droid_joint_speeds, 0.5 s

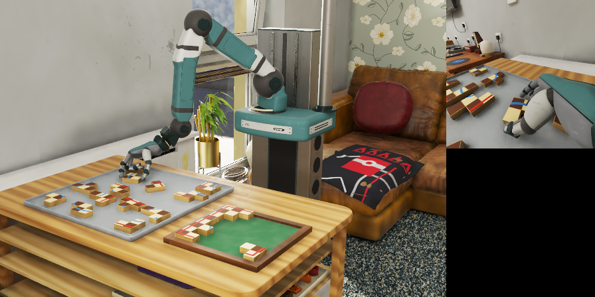R joints 31 45 129 -49 58, 531 -239 26, 66 20 -72, 29 -96 0, 44, tips 15 6 124, 15 87 126, 7 44 72. Torso joints 561. Base. Camera 1786 1024 610, -79 -56 -27, -58 82 0

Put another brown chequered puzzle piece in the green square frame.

[0.00, -0.07, 0.03, 0.05, 0.00, 0.54, 0.000, 0.000, 0.000, 0.000, 0.000, 0.000, 0.000, 0.000, 0.000, 0.000, 0.000, 0.000, 0.000]
